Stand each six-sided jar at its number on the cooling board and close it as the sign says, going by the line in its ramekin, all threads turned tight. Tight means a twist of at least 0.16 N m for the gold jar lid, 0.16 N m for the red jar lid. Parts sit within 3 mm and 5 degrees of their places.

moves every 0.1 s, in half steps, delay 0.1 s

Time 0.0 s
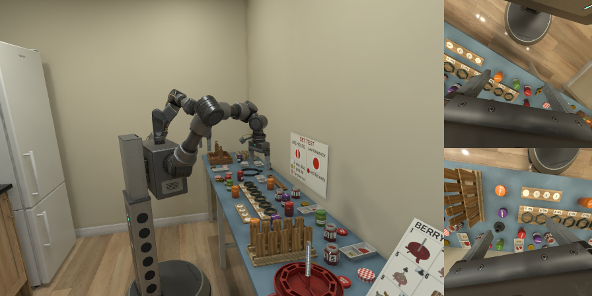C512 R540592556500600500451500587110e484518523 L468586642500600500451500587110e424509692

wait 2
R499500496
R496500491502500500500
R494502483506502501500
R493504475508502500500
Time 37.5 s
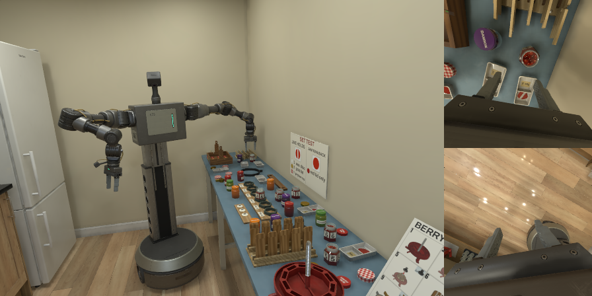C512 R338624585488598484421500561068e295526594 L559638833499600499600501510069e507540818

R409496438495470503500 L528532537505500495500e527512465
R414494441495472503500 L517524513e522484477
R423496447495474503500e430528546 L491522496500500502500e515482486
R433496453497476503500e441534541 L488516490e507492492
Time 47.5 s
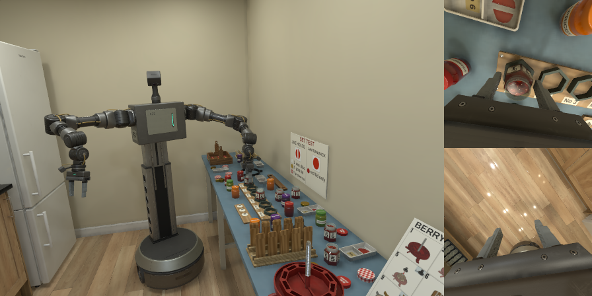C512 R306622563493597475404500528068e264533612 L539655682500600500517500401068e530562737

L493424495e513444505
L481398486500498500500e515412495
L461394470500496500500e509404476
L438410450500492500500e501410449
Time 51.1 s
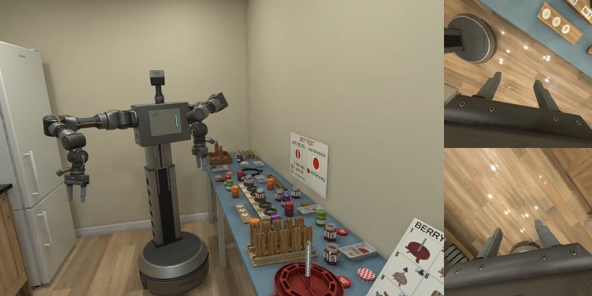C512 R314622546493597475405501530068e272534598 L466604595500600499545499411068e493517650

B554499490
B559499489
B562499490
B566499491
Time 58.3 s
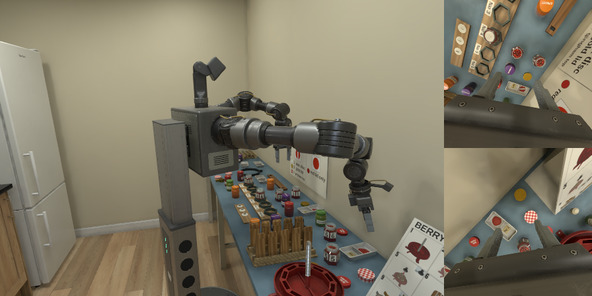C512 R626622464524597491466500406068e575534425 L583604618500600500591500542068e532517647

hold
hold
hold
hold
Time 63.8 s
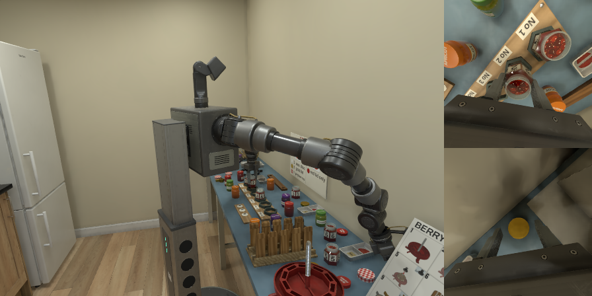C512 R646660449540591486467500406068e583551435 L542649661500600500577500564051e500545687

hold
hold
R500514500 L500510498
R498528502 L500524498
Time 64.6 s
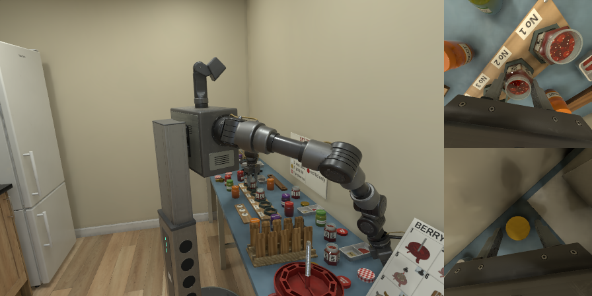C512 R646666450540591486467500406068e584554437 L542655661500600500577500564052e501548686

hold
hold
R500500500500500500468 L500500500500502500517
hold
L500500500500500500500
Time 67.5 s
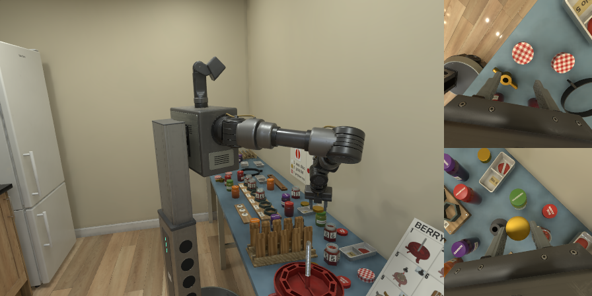C512 R602637531514591540595499468048e593543449 L488650729500600499577500564068e447544703

R434490612502434502500e541496612 L483544524
R432490611502434500500 L493532508
R431490609500434500500 L500516500
R433490607500436500500
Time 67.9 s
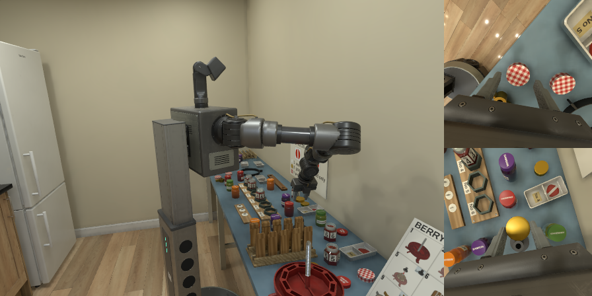C512 R587635556493590542599500517048e602543472 L483660735500600500577500564068e449549702

R433490607500436500500e508490643
R433490608500434500500e498486650
R433492608500434500500e483484651
R435496606500434502500
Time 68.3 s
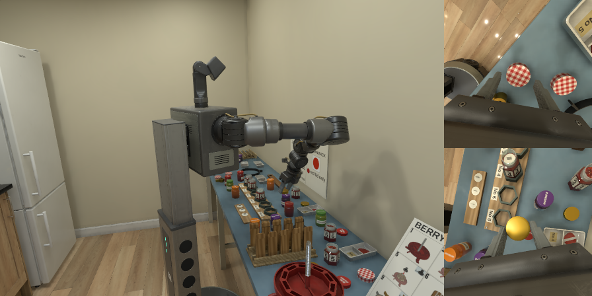C512 R573633579474591533579500561048e605541503 L483660735500600500577500564068e450550702

R435498606500434500500
R436502604502436500500
R440510599502440500500
R447518587500446500500
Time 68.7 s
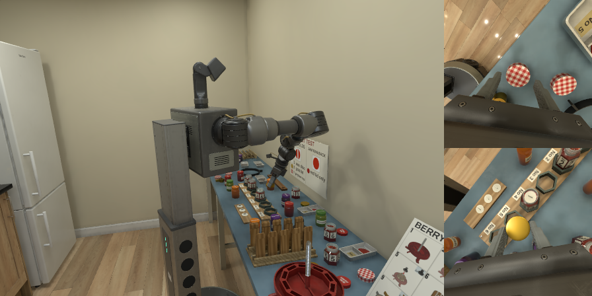C512 R559633602461590517541500591048e596539535 L483660735500600500577500564068e449550702

R459526568500456500500
R472534549502468500500
R487534525502484500500
R495528507 L502498498
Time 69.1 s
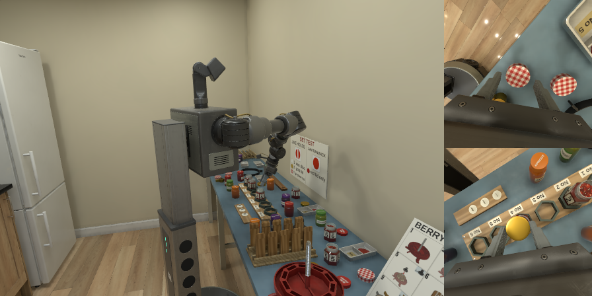C512 R550638617457590503508501600048e580542559 L483660736500600500577500564068e449550702

R500516498
R502506498
hold
hold
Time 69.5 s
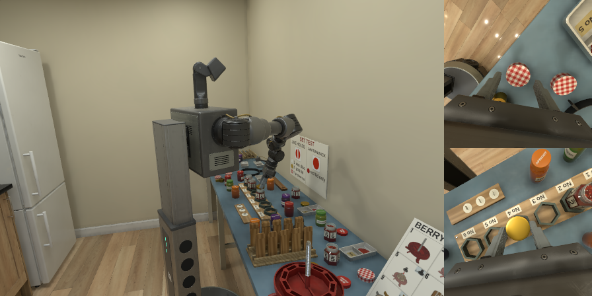C512 R549642618457590503506500600048e577545561 L483660735500600500577500564068e449550702

R500508500 L500518498
R502516498 L501532496
R500518498 L502532498
R500512500 L502522500
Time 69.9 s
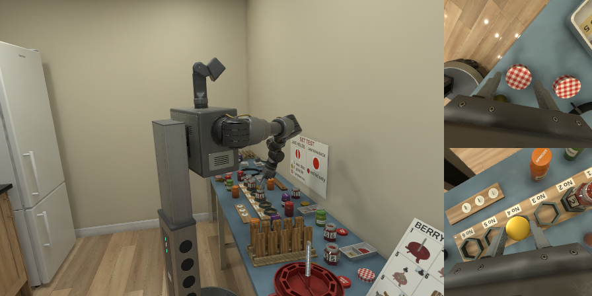C512 R550644618457590503506500600048e577546561 L483664735500600500577500564068e451552702

R500512500 L500512498
R498508500502504498500
R498510500502528498500
R498510500500558498500
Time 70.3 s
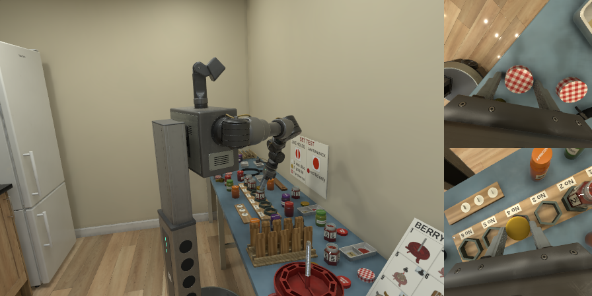C512 R550645618457590503507500600048e577547561 L483667735500600500577500564068e452554702

R498510500500582500500
R498510502500596500500
R498510502500602500500 L498502502
R498510502500606500500 L500502502
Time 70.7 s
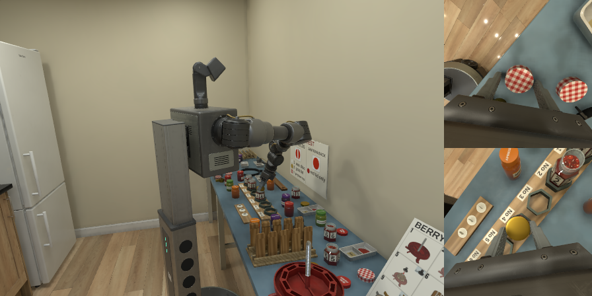C512 R550645618465591524556500583049e587552548 L483667735500600500577500564068e452554702

R502504500500604502500
R502504500498602502500
R502504502498602502500 L500500502
R502504502498602502500
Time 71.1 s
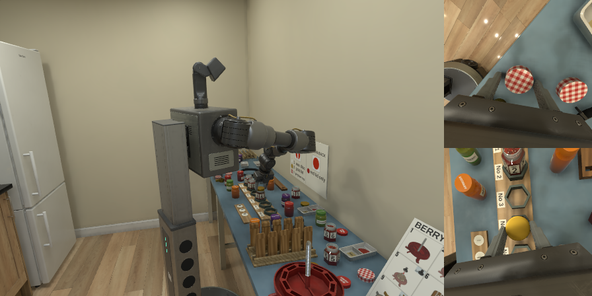C512 R550646618492590542598499521048e589561542 L483667735500600500577500564068e452554702

R502504502500604500500
R502504500500602500500e432516574
R500504502500600502500e426486585
R502504502500592502500e421458591
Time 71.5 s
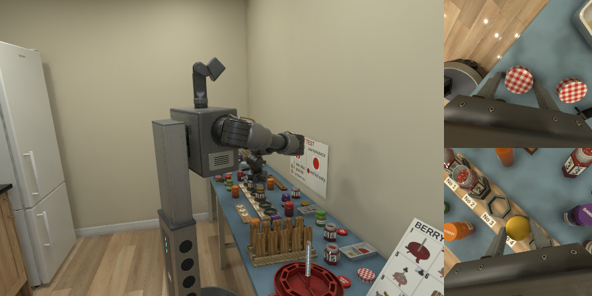C512 R550646618522591536586499449048e579566554 L483667735500600500577500564068e452554702

R502504502502558500500e446464561
R502502502502524500500
hold
hold
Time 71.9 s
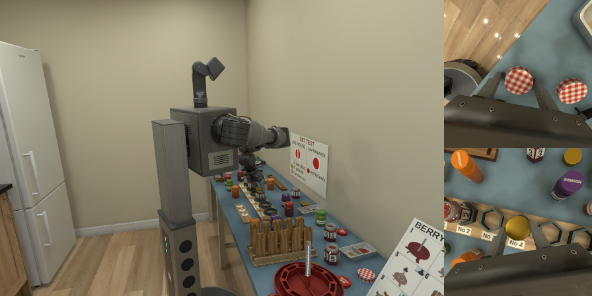C512 R549646618536590523556499417048e567560567 L483667735500600500577500564068e452554702

hold
hold
hold
L500502500
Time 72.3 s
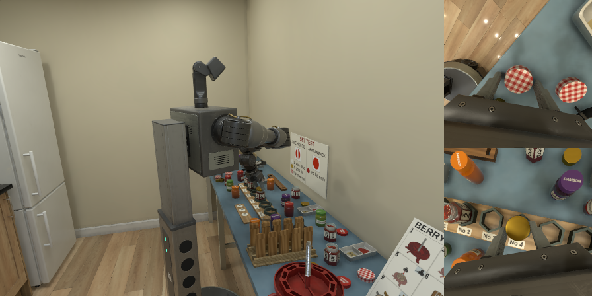C512 R550646618536591523556499417048e568559567 L483667735500600500577500564068e452554702

hold
L500500500
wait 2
R502502502502500500510 L500500500500500500480
hold
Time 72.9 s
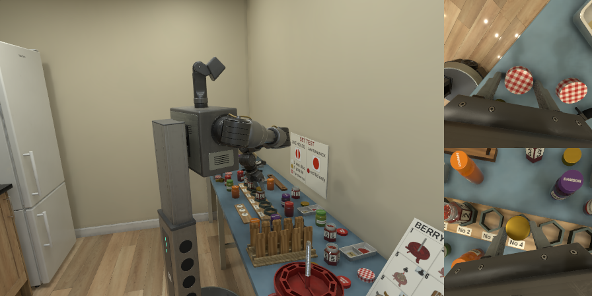C512 R550646618536590524556499417054e567560567 L483667735500600500577500564068e452554702

hold
hold
hold
hold
R500500500495482507500e518484490 L500500500500500500493
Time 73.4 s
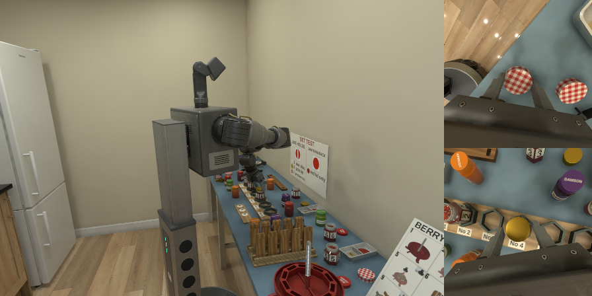C512 R550646618536590524556500417058e568560567 L483667735500600500577500564054e452554702

R502498500485452516500 L500500500500500500504
R502498500474426522500
R500500500468414523500
R500502500465410520500
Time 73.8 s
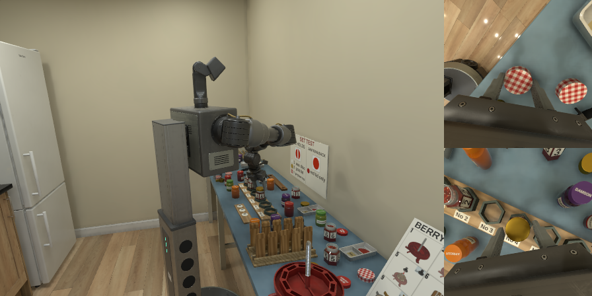C512 R550646618520595522578498438058e574555562 L483667735500600500577500564054e452554702

R498502498462408514500
R498502500469406507500
R498500500482402502500e465464536
R500498498494400499500
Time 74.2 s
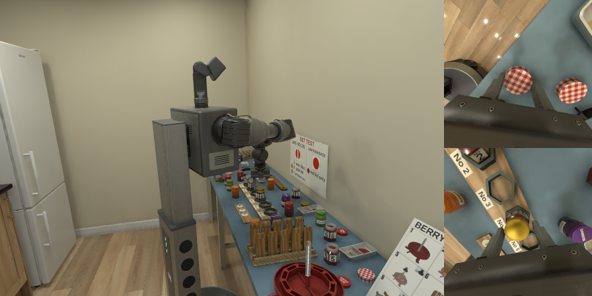C512 R550647618500600503600500501058e571550566 L483667735500600500577500564054e452554702

R501498496498400498500e493490506
R502500498500400500500
R502500500500400500500e502502498
R500500500500398500500e502502498
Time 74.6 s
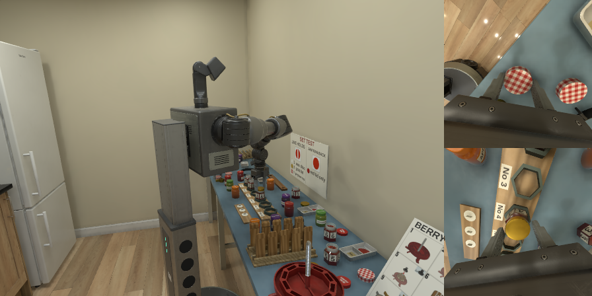C512 R550647618500600500574500568058e568545569 L483667735500600500577500564054e452554701

R498500500500398500500e500502500
R500500498500404500500
R500500498500414500500
R500500500500436500500
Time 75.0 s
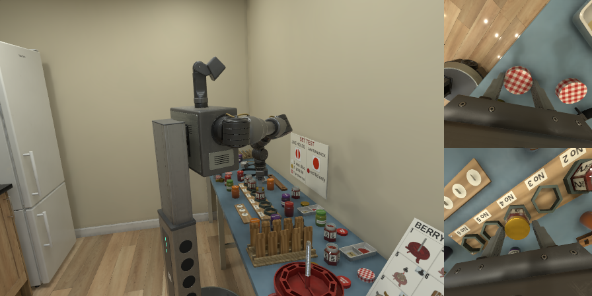C512 R550647618500600500509500600058e568545569 L483667735500600500577500564054e452554701

R500500500500470500500
hold
R502500500500500500500
hold
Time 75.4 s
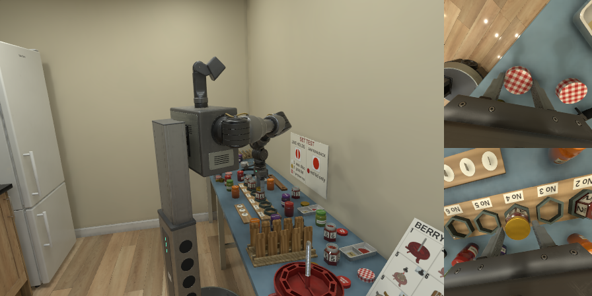C512 R550647618500600500480500598058e567542570 L483667735500600500577500564054e452554701

hold
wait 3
L502498498
hold
hold
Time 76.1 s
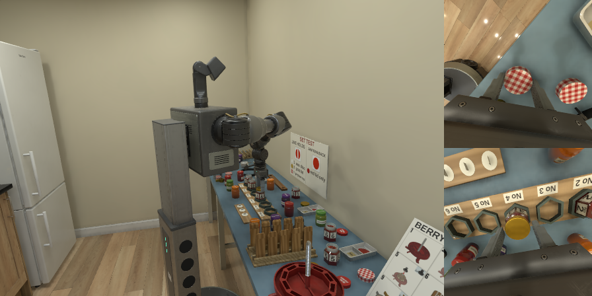C512 R550647618500600500480500598058e567542570 L483667735500600500577500564054e452554702

hold
R500498500500500500478
hold
hold
hold
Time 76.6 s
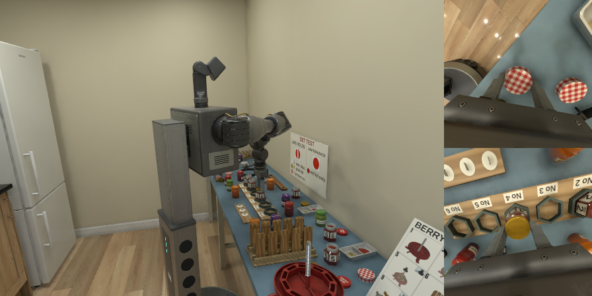C512 R550646618500600500480500598049e567542570 L483667735500600500577500564054e452554702

hold
hold
R500502498500516500500
R500506498500546500500
R500506498500576500500
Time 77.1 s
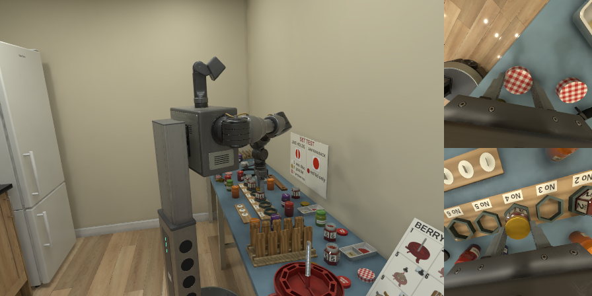C512 R550647618500600500488500599049e567542570 L483667735500600500577500564054e452554702

R500508500500596500500 L500500500
R500508500500606500500
R500508500500610500500
R500508502500610502500
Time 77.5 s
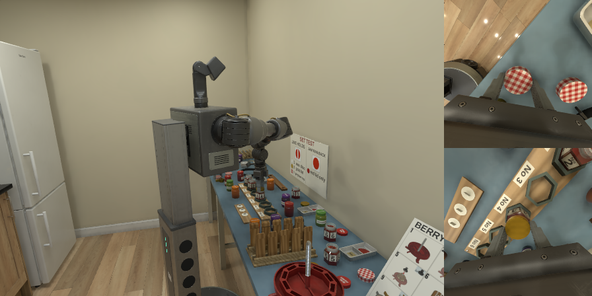C512 R550647618501600500555500583049e569548568 L483667735500600500577500564054e452554702

R500508502500610500500
R500508502500610500500
R500508502502610500500
R500508502502612500500e503520493
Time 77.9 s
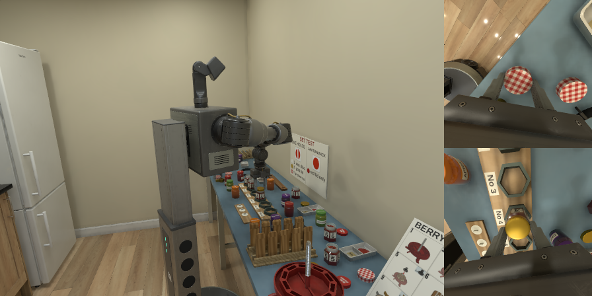C512 R550647618500600499598500519049e569554566 L483667735500600500577500564054e452554702

R503508503502610500500e500506500
R503508503500608500500e498506500
R503508503500612500500e500504498
R505508503502610498500e500506498
